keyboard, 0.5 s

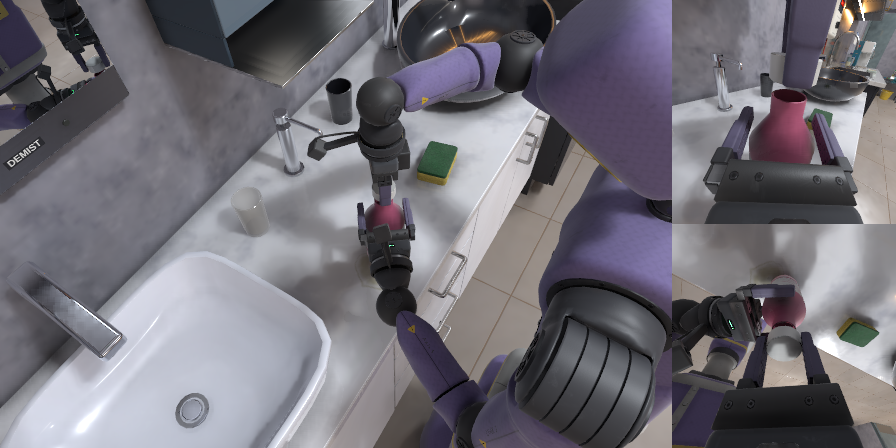R 15 600 510, 0 100 0, -10 0 100, 38. L 15 662 516, -5 -15 99, 100 0 5, 68. Camera 798, -8 80 59, 99 10 0

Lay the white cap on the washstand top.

R> d44 f16 w64 e8 x6 L> d1 r1 s4
